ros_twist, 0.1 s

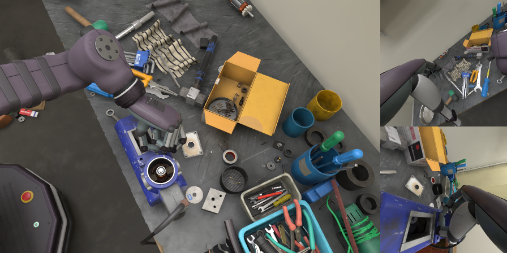R 697 -208 104, -26 -52 -81, 86 -50 4, 0, tips 17 31 121, 17 49 123, 7 38 65, -9 37 57, -23 36 52. L 611 174 333, 0 0 -100, -100 0 0, 114, tips 15 24 137, 21 -109 141, 4 -109 140, -13 -110 136, -28 -111 118. Camera 622 -391 690, 26 33 -91, 87 -49 7

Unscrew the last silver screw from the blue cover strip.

right_twist: {linear: {x: 0.009, y: 0.000, z: 0.000}, angular: {x: -0.02, y: 0.01, z: 0.95}}
right_gripper: {position: 0.000}
right_thumb: {thumb_x: 0.000, thumb_y: 0.000, thumb_z: 0.000}
right_index: {index_x: 0.000, index_y: 0.000, index_z: 0.000}
right_middle: {middle_x: 0.000, middle_y: 0.000, middle_z: 0.000}
right_ring: {ring_x: 0.000, ring_y: 0.000, ring_z: 0.000}
right_little: {little_x: 0.000, little_y: 0.000, little_z: 0.000}
left_twist: {linear: {x: 0.000, y: 0.001, z: 0.000}, angular: {x: 0.00, y: 0.00, z: 0.00}}
left_gripper: {position: 0.114}
left_thumb: {thumb_x: 0.000, thumb_y: 0.000, thumb_z: 0.000}
left_index: {index_x: 0.000, index_y: 0.000, index_z: 0.000}
left_middle: {middle_x: 0.000, middle_y: 0.000, middle_z: 0.000}
left_ring: {ring_x: 0.000, ring_y: 0.000, ring_z: 0.000}
left_little: {little_x: 0.000, little_y: 0.000, little_z: 0.000}
